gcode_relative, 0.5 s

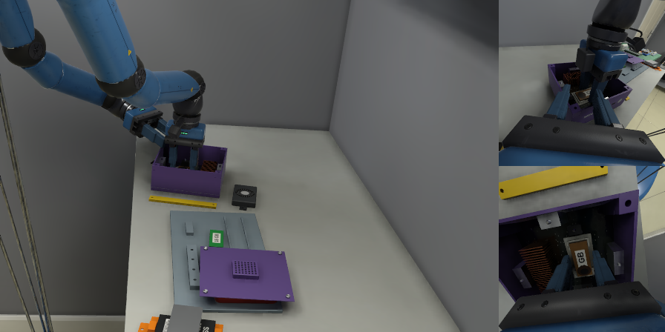R 523 21 32, 0 0 -100, -75 67 0, 40. L 527 101 85, 26 -93 -26, -96 -27 -1, 44. Base. Camera -377 -1256 735, 61 69 -40, 78 -62 11

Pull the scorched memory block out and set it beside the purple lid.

T1 G91 G1 X-0.5 Y0.0 Z-1.7 A0.0 B0.0 C0.0 S0.0
T2 G91 G1 X0.0 Y0.0 Z0.0 A0.0 B0.0 C0.0 S44.1
